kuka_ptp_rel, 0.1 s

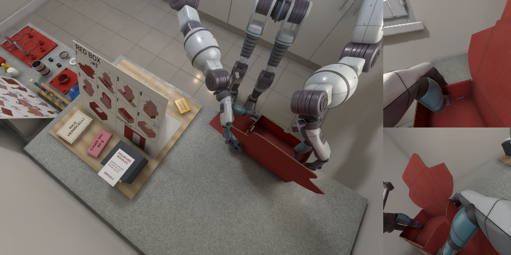R joints 33 32 -56 92 21 -9 95, 668 63 889, 13 93 -33, 99 -13 3, 119, tips 19 -20 148, 31 145 144, 7 140 149. L joints 29 21 -26 97 -13 -95 105, 719 272 888, 39 -8 -92, -21 -98 0, 3, tips 23 -50 151, 29 -73 154, 6 -75 152. Torso joints 569. Base. Camera 1010 -28 1620, -33 -17 -93, -41 91 -2

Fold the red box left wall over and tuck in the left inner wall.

L: GRIP(0.0)
